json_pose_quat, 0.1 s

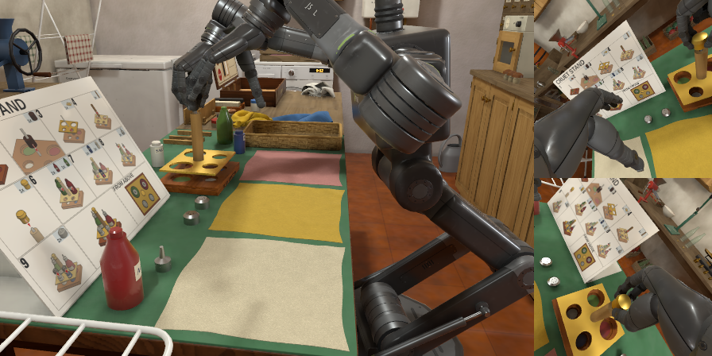R 509 73 193, 1 6 -100, 91 42 3, 12, tips 17 31 124, 24 60 126, 2 56 124, -10 43 56, -22 42 51. L 415 295 236, 0 0 -100, -100 0 0, 96, tips 15 12 123, 21 -106 124, 4 -106 125, -13 -107 122, -28 -104 102. Base. Camera 365 1066 385, -2 -93 -36, -100 3 0
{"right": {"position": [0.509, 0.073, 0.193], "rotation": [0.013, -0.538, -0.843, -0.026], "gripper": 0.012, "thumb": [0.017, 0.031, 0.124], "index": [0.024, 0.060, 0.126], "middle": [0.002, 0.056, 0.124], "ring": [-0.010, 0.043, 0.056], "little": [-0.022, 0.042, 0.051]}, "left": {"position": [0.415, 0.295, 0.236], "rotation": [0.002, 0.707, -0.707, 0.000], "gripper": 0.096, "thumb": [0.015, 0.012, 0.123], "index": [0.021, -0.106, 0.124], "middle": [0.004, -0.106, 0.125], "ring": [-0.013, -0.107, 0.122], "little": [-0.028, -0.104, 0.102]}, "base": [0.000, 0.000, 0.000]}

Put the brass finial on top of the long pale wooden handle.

{"right": {"position": [0.509, 0.073, 0.191], "rotation": [0.011, -0.538, -0.843, -0.021], "gripper": 0.001, "thumb": [0.021, 0.068, 0.107], "index": [0.018, 0.031, 0.112], "middle": [0.005, 0.042, 0.117], "ring": [-0.011, 0.042, 0.056], "little": [-0.021, 0.041, 0.051]}, "left": {"position": [0.415, 0.296, 0.236], "rotation": [0.001, 0.707, -0.707, 0.000]}}
